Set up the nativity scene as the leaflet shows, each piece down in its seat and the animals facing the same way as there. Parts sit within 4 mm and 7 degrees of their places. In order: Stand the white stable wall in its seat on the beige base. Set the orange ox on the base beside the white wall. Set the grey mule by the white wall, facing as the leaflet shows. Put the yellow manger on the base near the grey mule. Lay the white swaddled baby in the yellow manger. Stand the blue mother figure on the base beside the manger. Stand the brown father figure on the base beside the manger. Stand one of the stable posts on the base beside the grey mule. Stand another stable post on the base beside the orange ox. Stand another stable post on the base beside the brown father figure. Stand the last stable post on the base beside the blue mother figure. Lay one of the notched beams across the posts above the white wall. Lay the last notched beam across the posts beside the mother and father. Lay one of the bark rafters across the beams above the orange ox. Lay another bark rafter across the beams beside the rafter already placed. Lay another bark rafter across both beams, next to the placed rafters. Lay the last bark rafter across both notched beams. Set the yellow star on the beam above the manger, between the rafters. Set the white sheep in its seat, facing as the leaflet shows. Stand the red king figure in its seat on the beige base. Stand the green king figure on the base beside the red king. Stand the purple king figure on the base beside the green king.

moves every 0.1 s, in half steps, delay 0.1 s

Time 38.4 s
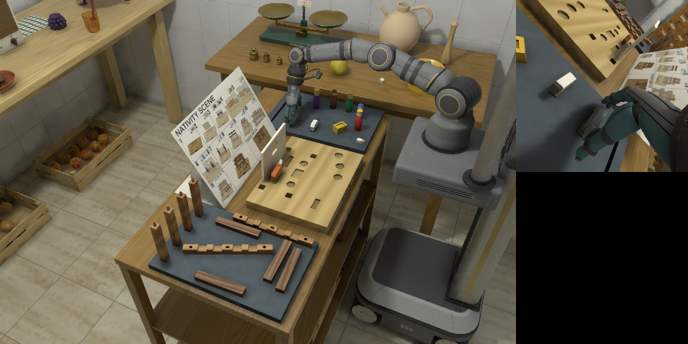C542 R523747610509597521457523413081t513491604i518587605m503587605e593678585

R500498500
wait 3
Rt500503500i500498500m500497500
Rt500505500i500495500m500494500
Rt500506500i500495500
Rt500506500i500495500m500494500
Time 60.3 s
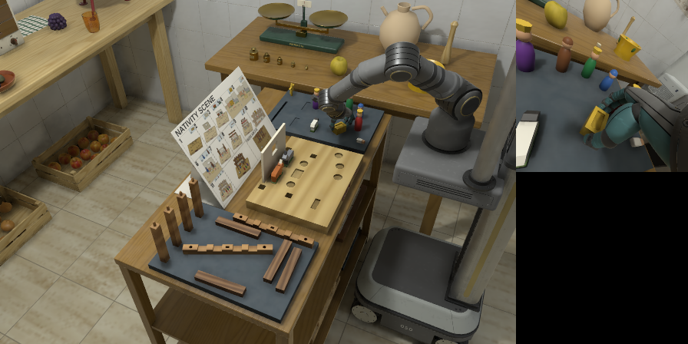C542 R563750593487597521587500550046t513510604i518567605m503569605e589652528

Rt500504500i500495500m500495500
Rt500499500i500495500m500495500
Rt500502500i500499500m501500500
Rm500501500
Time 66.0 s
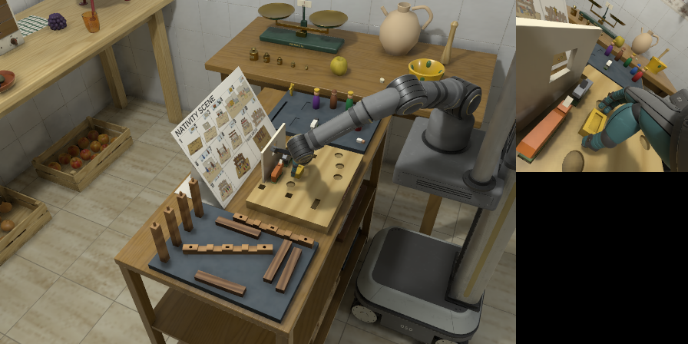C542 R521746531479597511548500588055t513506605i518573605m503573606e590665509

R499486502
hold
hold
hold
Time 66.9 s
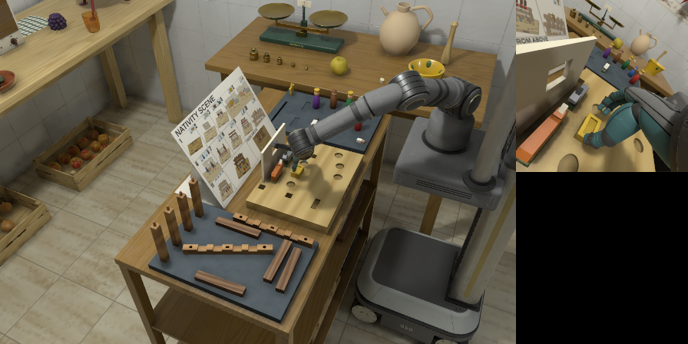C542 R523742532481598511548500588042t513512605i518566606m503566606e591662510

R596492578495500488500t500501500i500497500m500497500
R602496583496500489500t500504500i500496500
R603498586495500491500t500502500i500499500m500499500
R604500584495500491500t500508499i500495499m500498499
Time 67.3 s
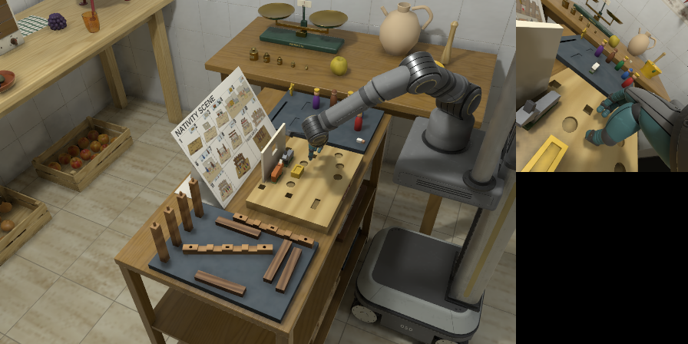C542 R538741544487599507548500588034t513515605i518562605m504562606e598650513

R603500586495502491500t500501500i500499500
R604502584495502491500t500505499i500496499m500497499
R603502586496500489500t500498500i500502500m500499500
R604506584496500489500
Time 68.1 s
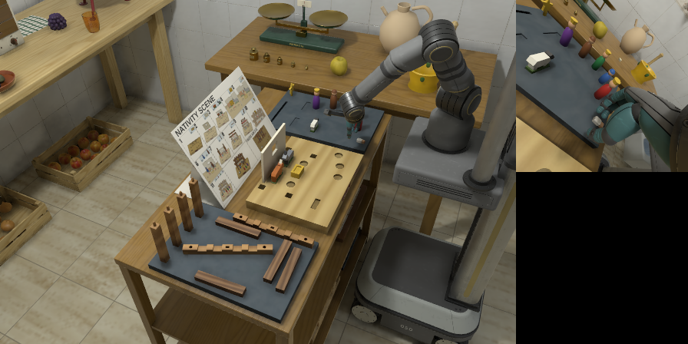C542 R573742572497600501548501588030t513518604i518561605m504561605e609636525

R522526519
R506518505499500497500
hold
hold
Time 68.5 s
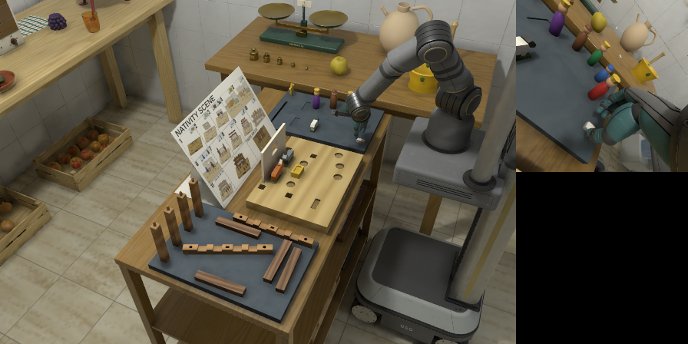C542 R578747577500600500548500588030t513518604i518560606m504561605e606637525

hold
R499498502
hold
hold
R496498503
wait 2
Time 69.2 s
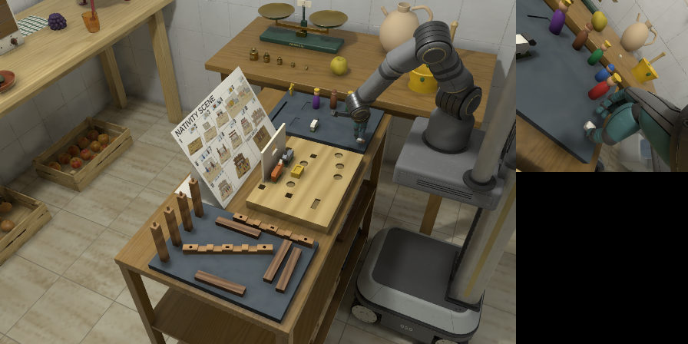C542 R578747577500600500548500588030t513518604i518560606m504561605e606637525

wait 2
R504508497
R507518495
R507528495500502500500
R506534496
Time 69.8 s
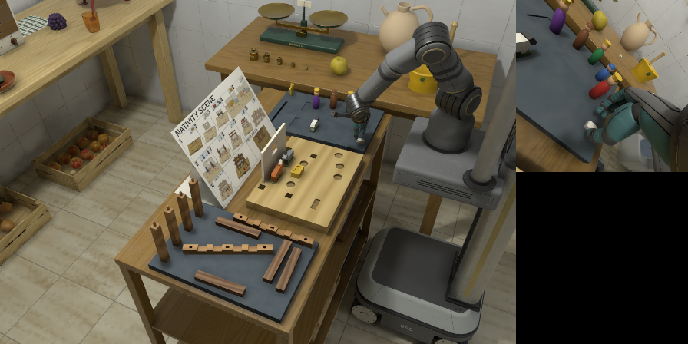C542 R579748576500600500548500588030t513518604i518560606m504561605e605638525

R504528497
R503518499
hold
hold
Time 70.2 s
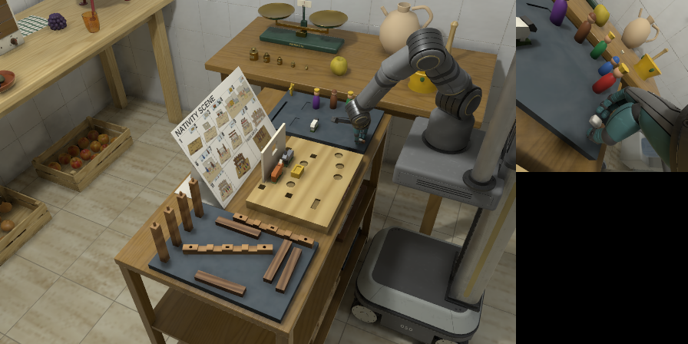C542 R579753575500600500549500587030t513518604i518560606m504561605e602641523

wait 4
R501500503
hold
hold
Rt500504501i500494500m500495500
hold
R500500500t500505500i500494500m500494500
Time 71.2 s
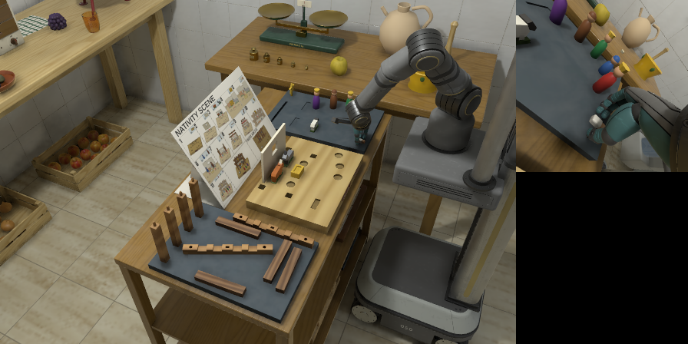C542 R580753576500600500549500587029t513518604i518560606m504560606e602641523

Rt500506500i500494500m500494500
Rt500506500i500494500m500494500
Rt500505500i500494500m500494500
Rt500506500i500494500m500494500
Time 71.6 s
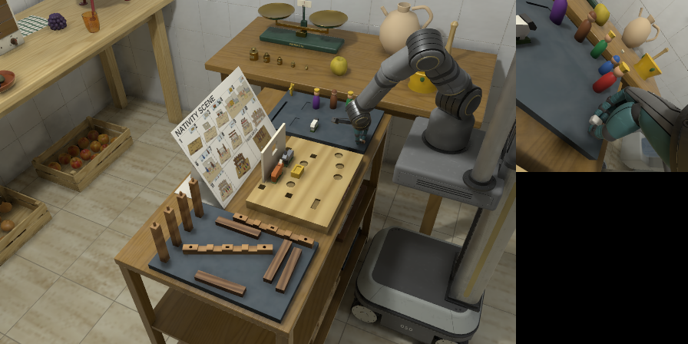C542 R580753575500600500549500587015t513525605i518552606m504553606e602641523

Rt500502499i500498499m500498499
Rt500504499i500497499
hold
hold
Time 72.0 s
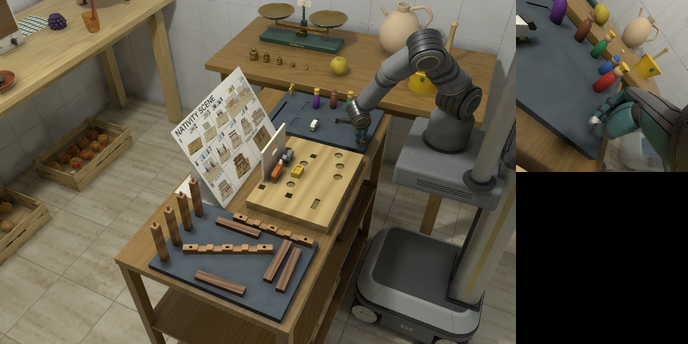C542 R580753575500600500549500587011t513525605i518549606m503550605e602641523

hold
R499496502
R499488502
R493476496500488500500
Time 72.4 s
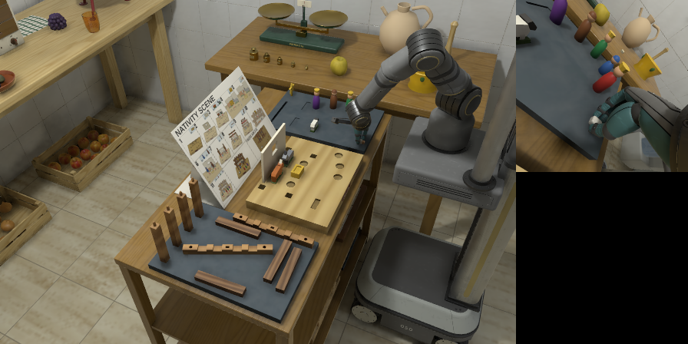C542 R580753575500600500549500587011t513526605i518549606m503550605e602641523

R478466485500470500500
R458462468500448500500
R434466448500434500500
R414472434500428500500e533484492
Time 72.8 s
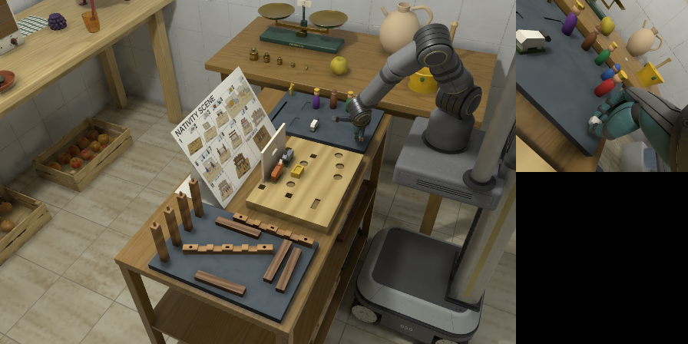C542 R576749573500600500536500593011t513526605i518549606m503550605e607637523

R403478426500428500500
R397480423500430500500
R396482420499432502500
R395484418499432502500
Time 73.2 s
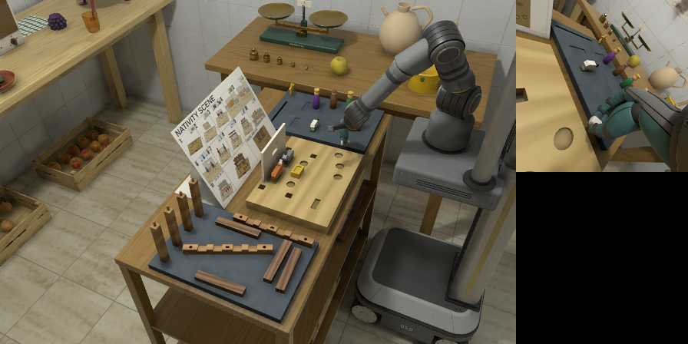C542 R561744561501600500495500600011t513526605i518549606m503550605e611636521

R396484420499434502500
R396486420499432502500
R396486420499432502500
R398488421499428502500
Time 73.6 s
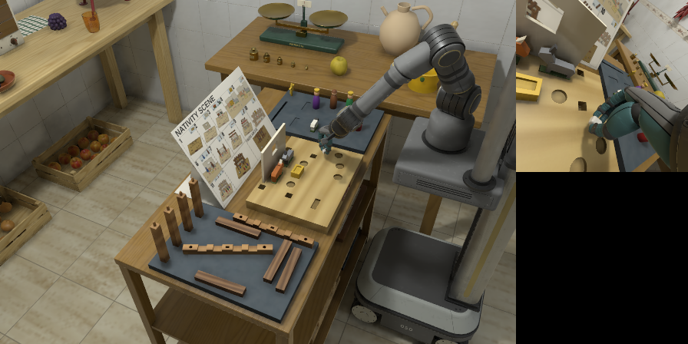C542 R543742547500600500456500590011t513526605i518549606m503550605e610637519

R401488425499426502500
R414492438499428502500
R432498451499434502500
R457506470497450501500
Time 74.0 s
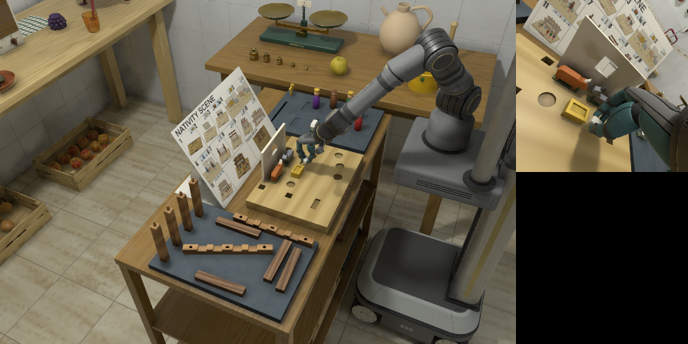C542 R526740534500600500423500564011t513526605i518549606m503550605e606639520

R478512487497470501500
R492514498
hold
hold
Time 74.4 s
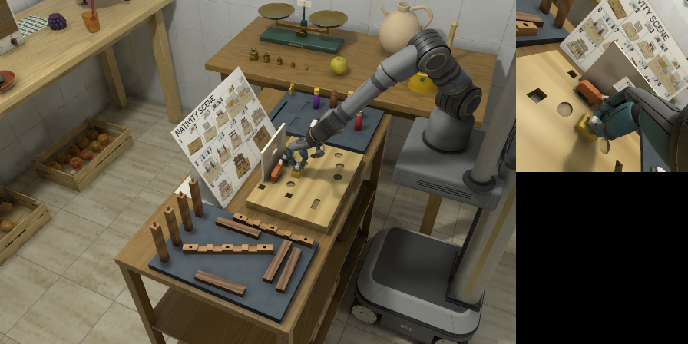C542 R521741530500600500411500545011t513526605i518549606m503550605e603641521

R501500503500500500500
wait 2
R499502502500502500500
R498504504497506501500
R497506505497508501500
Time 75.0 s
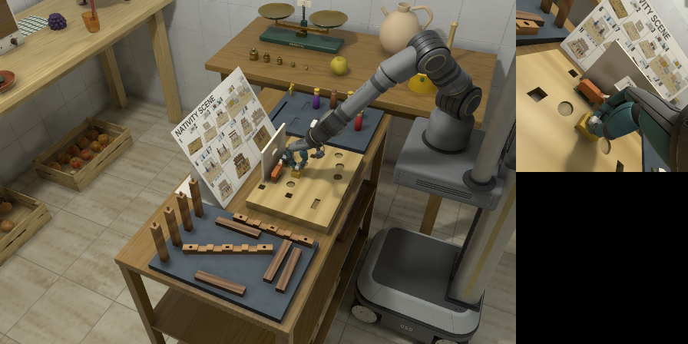C542 R521742530500600500411500545011t513526605i518549606m503550605e603641521

R497508505497508501500t501505499
R500510504
R501508503
R501506503
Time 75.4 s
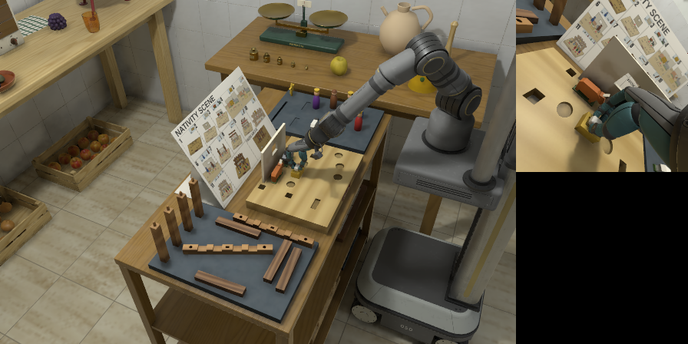C542 R520744530500600499412500548011t513526605i518549606m503550605e602642520

R501506503
hold
hold
hold
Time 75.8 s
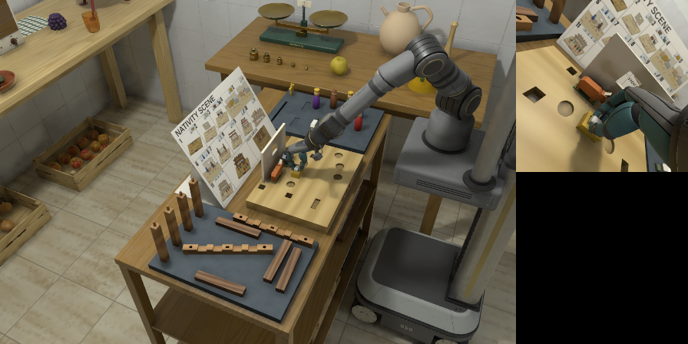C542 R520745530499600498413500548011t513526605i518549606m503550605e601643519

Rt500502499i500499499m500499500
Rt500499500i500499500m500499500
Ri500501500m500501500
Rt500498500i500502500m500502500
Rt500498500i500503500m500503500
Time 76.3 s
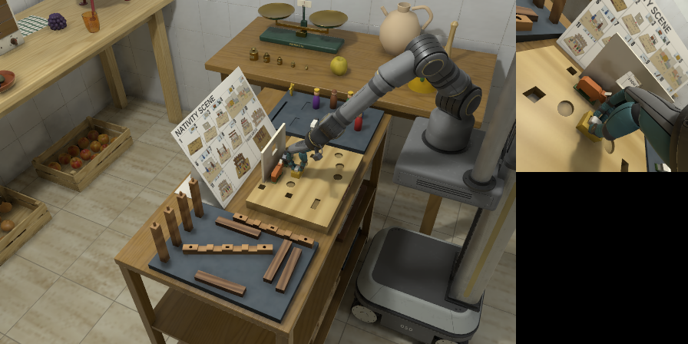C542 R520745530499600499413500548013t513525605i518549606m503550605e601643519

R499500502t500497500i500504500m500504500
Rt500496500i500509500m500507500
Rt500498500i499509500m500507500
Rm500504500
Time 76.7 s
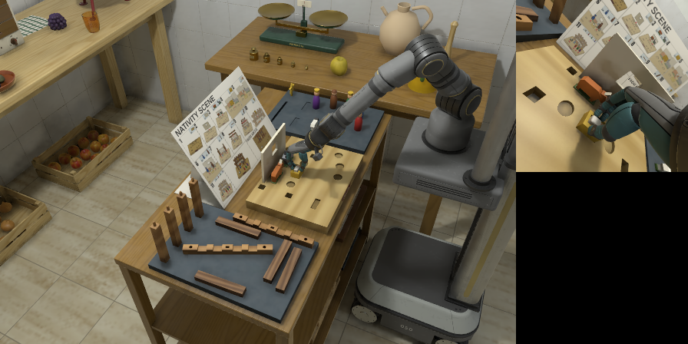C542 R520745530499600499413500548019t513522605i518553606m503555605e601643519

Ri500501499
R501494503t500501500i500498500m500499500
R501488503m500498500
R501478503i500498500
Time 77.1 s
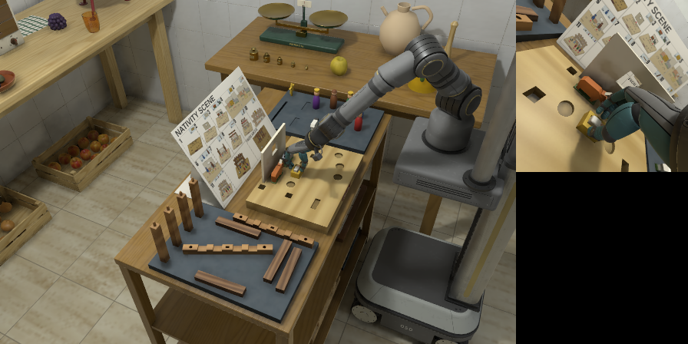C542 R520745530500600499413500548025t513521605i518558605m503559605e601643519

R500470500
R500472500
R501482503
hold
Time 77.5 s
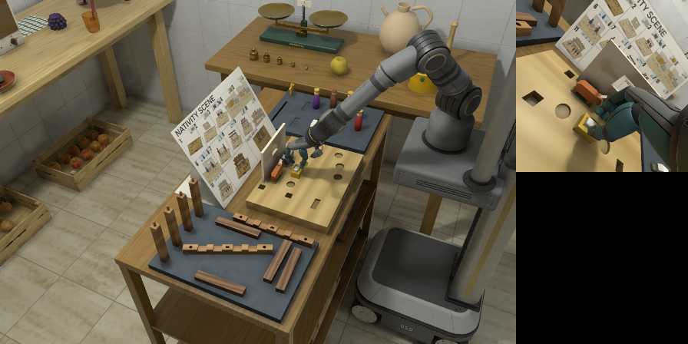C542 R520741530499600499413500548022t513522605i518556605m503557605e603641522

hold
hold
R500492500500506500500t500498499i500502500m500502500
R503484504500512500500t500492499i500508500m500508500
R511470514500532500500t500489499i500511500m500511500
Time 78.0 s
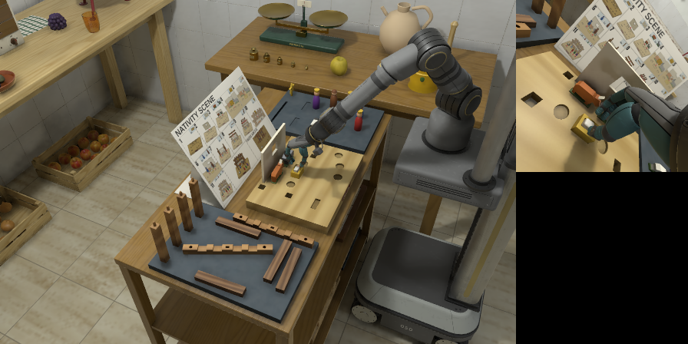C542 R521740530500600499413500549023t513522605i518557605m503557605e603640522

R524462534500552500500t500491500
R544462560500568500500
R565470581500574500500
R579480599501574498500
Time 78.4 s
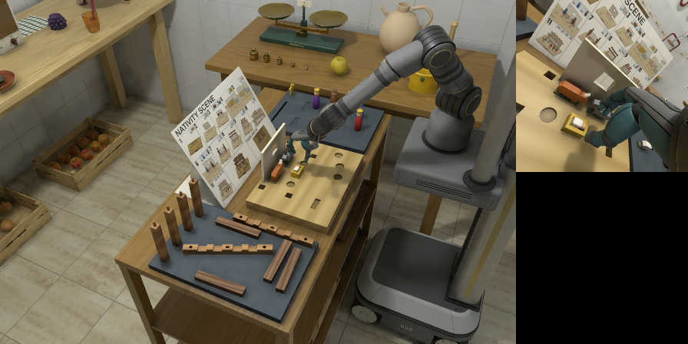C542 R524734535499600499428500569043t513512604i518567605m503567605e606638522

R584486606501568498500
R584492610501564498500
R586494611501560498500
R586496611501558498500
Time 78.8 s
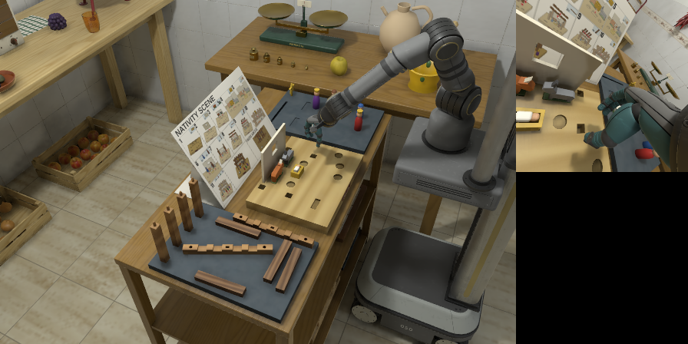C542 R537731551499600499461500592044t513511604i518568605m503568605e611634525

R586498611501554498500
R586498611501554498500
R586498611501552498500
R587500609501552498500
